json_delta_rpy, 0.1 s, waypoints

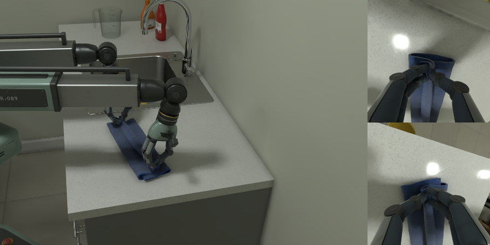R 319 -655 953, -24 15 -96, -81 51 28, 0, tips 0 -12 144, 12 3 146, -12 4 146. L 463 -421 950, 0 -16 -99, 85 -53 8, 0, tips 0 8 146, 12 -8 146, -12 -7 147. Camera -466 -1162 1717, 74 39 -55, 49 -87 5

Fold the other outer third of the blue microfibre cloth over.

{"right": {"position": {"x": 0.6, "y": -0.1, "z": -0.5}, "rotation": {"roll": -0.1, "pitch": -0.1, "yaw": 0.1}, "thumb": {"thumb_x": 0.0, "thumb_y": 14.5, "thumb_z": -8.5}, "index": {"index_x": 0.0, "index_y": -8.0, "index_z": -6.0}, "middle": {"middle_x": 0.0, "middle_y": -9.0, "middle_z": -6.0}}, "left": {"position": {"x": 0.7, "y": 0.1, "z": 0.6}, "rotation": {"roll": 0.2, "pitch": -0.3, "yaw": 0.0}, "thumb": {"thumb_x": 0.0, "thumb_y": -16.0, "thumb_z": -10.0}, "index": {"index_x": 0.0, "index_y": 11.0, "index_z": -6.5}, "middle": {"middle_x": 0.0, "middle_y": 12.0, "middle_z": -7.0}}}
